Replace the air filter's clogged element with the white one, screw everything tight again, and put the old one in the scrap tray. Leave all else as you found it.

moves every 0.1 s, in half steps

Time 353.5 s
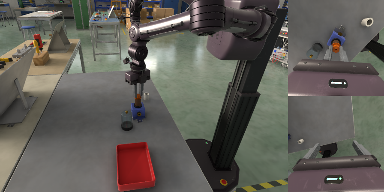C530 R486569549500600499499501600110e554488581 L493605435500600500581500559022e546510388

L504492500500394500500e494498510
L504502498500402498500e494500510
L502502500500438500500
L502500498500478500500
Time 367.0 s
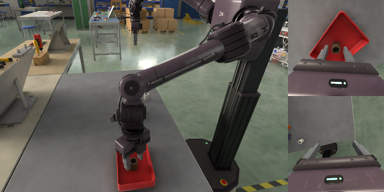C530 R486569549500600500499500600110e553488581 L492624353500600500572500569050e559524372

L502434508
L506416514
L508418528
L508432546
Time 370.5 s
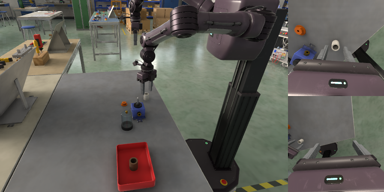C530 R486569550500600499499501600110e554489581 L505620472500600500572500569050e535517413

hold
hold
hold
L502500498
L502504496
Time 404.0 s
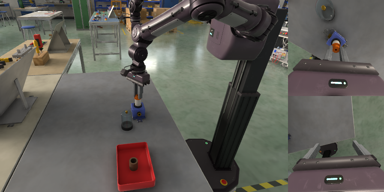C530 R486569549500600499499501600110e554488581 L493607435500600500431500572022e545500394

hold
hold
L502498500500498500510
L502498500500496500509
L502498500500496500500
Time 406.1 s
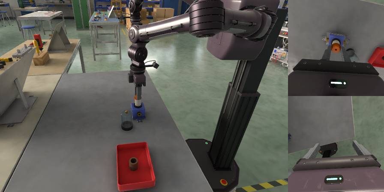C530 R486569549500600499499501600110e553488581 L494606435500600500536500407031e545512388

L504498498500382500500
L502498500500382500500e496496508
L502500500500382500500
L502496500498384500500e496500506
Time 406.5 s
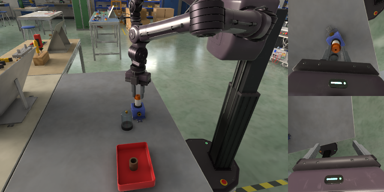C530 R487569549500600499499501600110e554489581 L494607435500600500592500460031e546512388

L504498498500382500500e496500506
L502500500500382500500e496500506
L502500500500382500500e496502506
L502498500500382500500e494498510
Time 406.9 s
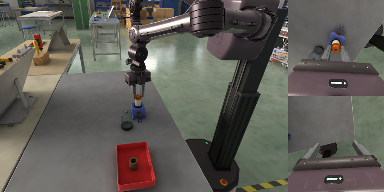C530 R486569549500600499499501600110e553488581 L494607435500600500583500556031e546511388

L502498500500382500500
L502498500500382500500e496502506
L504500498500392500500
L502498500500432500500e498504502
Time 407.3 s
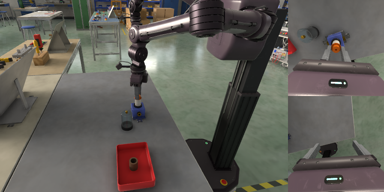C530 R486569549500600499499501600110e554489581 L493607435500600500520500598031e546512388

L502498500500476500500
L502498500
hold
L504500498500500500485
hold
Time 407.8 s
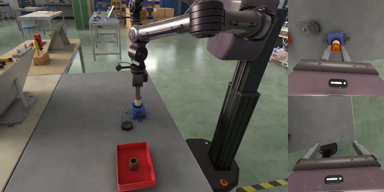C530 R486569549500600499499501600110e554488581 L494607435500600500500500600031e546512388

hold
hold
hold
hold
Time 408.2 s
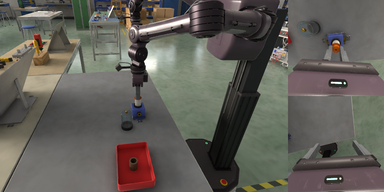C530 R486569549500600499499501600110e553488581 L494607435500600500500500600023e546512388

L502498500500508500500
L502498500500548500500
L502498500500590500500
L502498500500606500490e496478512
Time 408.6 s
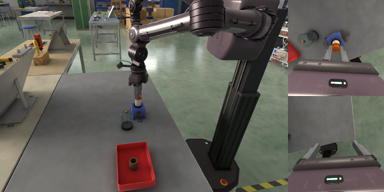C530 R486569549500600499499501600110e553488581 L494607435500600500544500590023e545511389

L502498500500610500500
L502498500500612500500e494476518
L502498500500612500500
L502498500500610500500
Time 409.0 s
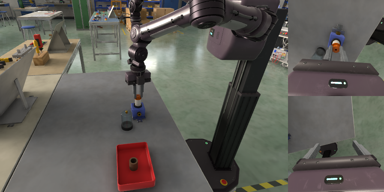C530 R487569549500600499499501600110e553488581 L494607435500600500596500527022e545505391

L502498500500610500500e496492510
L504498500500612500500e496500506
L504498500500612500500
L504498500500610500500e496506504
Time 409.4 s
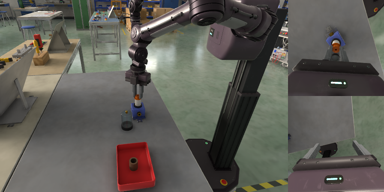C530 R486569549500600499499501600110e553488581 L493607435500600500584500445022e545503392

L504498500500610500500
L504498500500612500500e496508504
L504498500500612500500
L504498500500610500500e496504506
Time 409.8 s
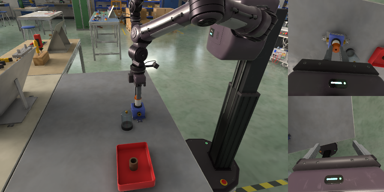C530 R486569549500600499499501600110e554488581 L493607435500600500525500403022e545503392

L504498500500610500500
L504498500500612498500e494504508
L504498500500612498500e494512504
L504498500500610500500
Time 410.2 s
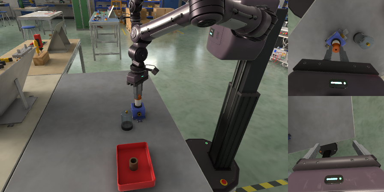C530 R486569549500600499499501600110e554488581 L493607435500600500436500423022e545504391

L504498500500612500500e496500508
L504498500500612500500
L504498500500610500500e496506504
L504498500500610500500
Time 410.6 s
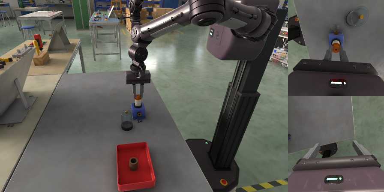C530 R486569549500600499499501600110e554488581 L494607435500600500400500497022e545503392

L502498500500612500500
L502498500500612500500
L502498500500604500500
L502498500500564500500
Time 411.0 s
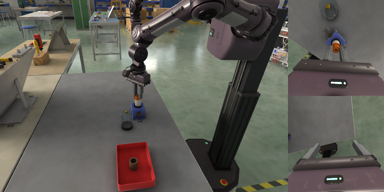C530 R487569549500600499499501600110e554488581 L494607435500600500423500564022e545499394

L502498500500522500500
hold
hold
L502498500500498500510
L504498500500496500509
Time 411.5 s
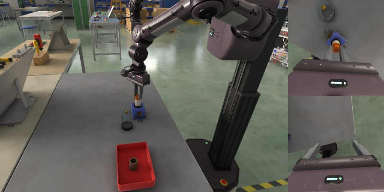C530 R486569549500600499499501600110e553488581 L494607435500600500429500571022e545498395

L504498500500496500500
L504498500500492500500
L504498500500462500500
L502500498500426500500
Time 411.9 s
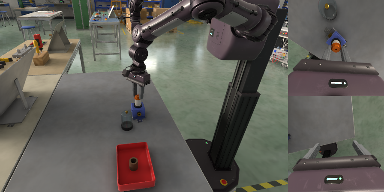C530 R487569549500600499499501600110e554488581 L494607435500600500420500560031e545499394

L502500498500402500500
L502498498500388500500
L502498498500382500500
L502498500500382500500
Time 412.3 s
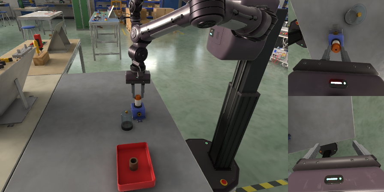C530 R486569549500600499499501600110e554488581 L494607435500600500401500483031e545505391

L504500500500382500500
L504500500500382500500
L502498500500384500500e496522500
L502498500500384500500e496510504
